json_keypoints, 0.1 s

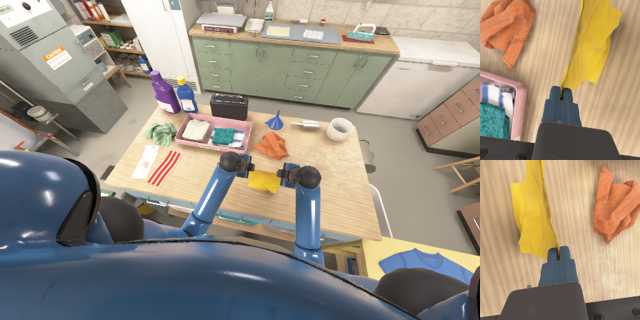R 459 -95 195, 44 24 -86, 89 -2 45, 2. L 465 47 191, 44 -26 -86, -89 0 -46, 2. Base. Camera 97 15 851, 52 11 -85, 21 -98 0
{"right": {"points": [406.0, -124.6, 298.7, 449.5, -95.2, 190.2, 469.0, -95.6, 200.2]}, "left": {"points": [411.7, 78.4, 294.4, 455.2, 47.5, 186.3, 474.6, 47.4, 196.4]}, "base": [0.0, 0.0, 0.000]}

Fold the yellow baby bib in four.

{"right": {"points": [427.9, -125.2, 292.0, 467.2, -95.9, 182.0, 485.7, -96.3, 190.3]}, "left": {"points": [433.8, 78.0, 288.1, 473.1, 48.0, 178.3, 491.2, 47.8, 186.7]}, "base": [0.0, 0.1, 0.000]}
